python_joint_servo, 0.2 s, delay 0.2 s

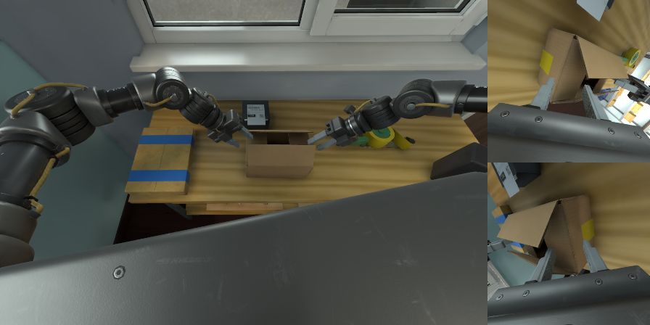R joints 88 72 -122 111 -31 14 -42, 422 -343 126, 13 60 -79, -15 -78 -61, 50. L joints 75 12 -92 91 -51 2 -21, 474 -81 150, -12 -60 -79, -4 -79 61, 51. Torso joints 797. Base. Camera 112 -13 693, 45 -9 -89, -19 -98 0
right.servo_j([1.545, 1.257, -2.127, 1.942, -0.538, 0.242, -0.736])
right.gripper.move(0.050)
left.servo_j([1.310, 0.216, -1.603, 1.586, -0.888, 0.029, -0.360])
left.gripper.move(0.051)
torso.move(0.797)
base.move(0.000, 0.000, 0.000)

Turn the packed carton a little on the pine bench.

right.servo_j([1.519, 1.241, -2.136, 1.928, -0.504, 0.233, -0.740])
left.servo_j([1.264, 0.196, -1.653, 1.507, -0.824, 0.042, -0.549])
torso.move(0.796)
